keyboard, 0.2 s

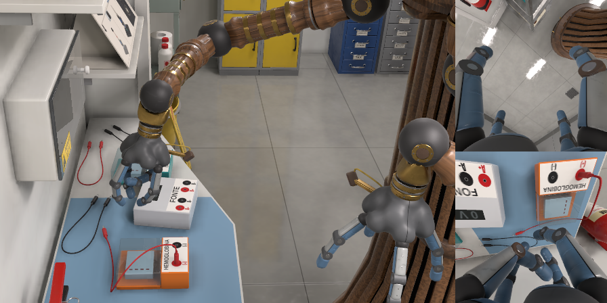R -204 968 1363, -20 97 -13, -70 -23 -67, 0, tips 0 35 121, 20 0 179, 0 45 179, -20 0 179. L 317 809 929, -10 99 3, 2 -2 100, 195, tips 0 110 179, 110 0 179, 0 -110 179, -110 0 179. Base. Camera 1127, 2 52 86, 100 -3 0

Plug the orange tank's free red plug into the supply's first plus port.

R> a11 f4 w9 k3 e18 l2
